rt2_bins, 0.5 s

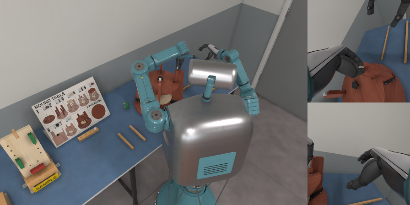R 619 -200 379, 43 51 -74, 88 -5 47, 81, tips 15 -2 124, 21 95 126, 4 94 125. L 570 -28 343, 0 0 -100, -99 17 0, 8, tips 15 -35 124, 21 -57 125, 5 -59 125. Base. Camera -607 409 1216, 70 -16 -70, -21 -98 2

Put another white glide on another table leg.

0 128 128 128 128 128 128 40 128 128 128 128 128 128 128 128 128 128 128 121 128 128 128 255 128 128 128 128 128 128 128 128 128 128 128 128
